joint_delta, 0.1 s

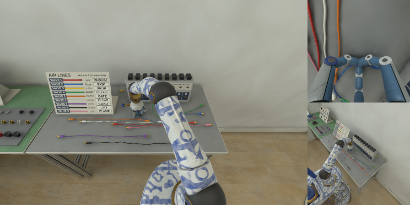R joints -22 58 10 72 -10 51 55, 573 265 851, -1 1 -100, 93 -37 -1, 1, tips 0 -8 133, 6 2 131, -8 5 134. Torso joints 572. Base. Head 0 48. Camera 19 151 1595, 67 0 -74, 0 -100 0

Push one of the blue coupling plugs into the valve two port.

R500500500500500500500521t500487500i512508501m490505498 B500500500 E500500
